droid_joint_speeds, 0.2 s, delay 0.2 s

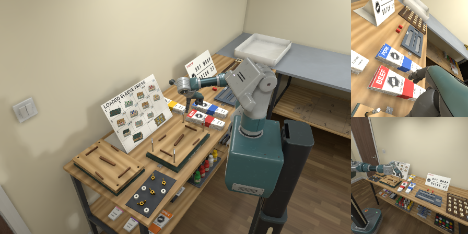R joints 117 92 -126 109 -121 109 -46, 339 -537 160, 0 -1 -100, -49 -87 1, 94, tips 15 -8 124, 24 102 126, 6 101 125, -10 40 66, -21 39 60. Torso joints 713. Base. Camera 128 706 1062, 20 -77 -61, -97 -25 0

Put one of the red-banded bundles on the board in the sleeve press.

[-0.30, 0.27, -0.19, -0.18, -0.28, -0.77, -0.33, 0.02, 0.000, 0.000, 0.000, 0.000, 0.000, 0.000, 0.000, 0.000, 0.000, 0.000, 0.000, 0.000, 0.000, 0.000, 0.000, 0.002, 0.000, 0.000, 0.00]
